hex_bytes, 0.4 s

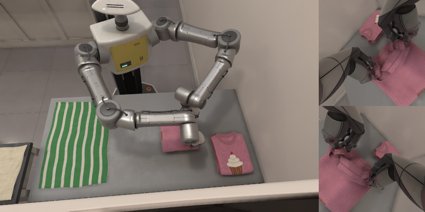R 186 926 247, -27 96 -7, 93 28 25, 3, tips 18 45 132, 23 63 135, 6 63 135, -11 57 131. L 175 926 388, -30 95 5, -94 -31 13, 0, tips 18 -45 133, 30 -59 135, 6 -63 136, -11 -56 132. Base. Camera 1844, 3 89 45, 100 -3 0

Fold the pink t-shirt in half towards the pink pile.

7D396890A851809802FFF8008008007F87EE7F88008008008008008007C769390477C808802FFF7FE7EF7F980080080080280F7FA800800800800800800
